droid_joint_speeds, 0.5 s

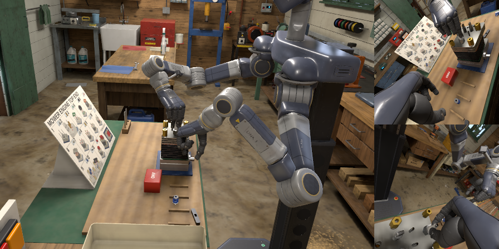R joints 9 73 -60 65 102 -102 -74, 442 27 217, -5 2 -100, -67 74 5, 0, tips 15 35 124, 16 54 125, 6 45 63, -10 43 56, -22 41 51. L joints 79 55 -60 121 74 -94 -9, 394 268 223, 0 0 -100, -82 57 0, 19, tips 14 -24 124, 15 -72 125, 6 -44 74, -10 -40 66, -21 -39 60. Torso joints 643. Base. Camera 456 1158 722, -4 -91 -41, -100 2 6

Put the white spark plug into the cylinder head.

[0.46, -0.20, -0.12, 0.85, -0.57, 0.71, 1.55, 1.00, 0.000, 0.000, 0.000, 0.000, 0.000, 0.000, 0.000, 0.000, 0.000, 0.000, 0.000, 0.000, 0.000, 0.000, 0.000, 0.00, 0.01, 0.01, 0.00, 0.01, 0.00, 0.00, 0.80, 0.000, 0.000, 0.000, 0.000, 0.000, 0.000, 0.000, 0.000, 0.000, 0.000, 0.000, 0.000, 0.000, 0.000, 0.000, -0.003, 0.000, 0.000, 0.000]
